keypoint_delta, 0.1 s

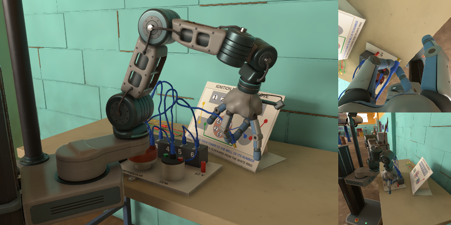R 180 336 918, -19 95 25, -80 0 -60, 9, tips 0 -14 155, 98 0 155, 0 14 157, -98 0 156. Base. Camera 529, -1 27 96, 100 2 0

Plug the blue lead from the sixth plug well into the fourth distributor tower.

R480500494493500492508500502t500517490i501500500m500473482r500500500 B500500500
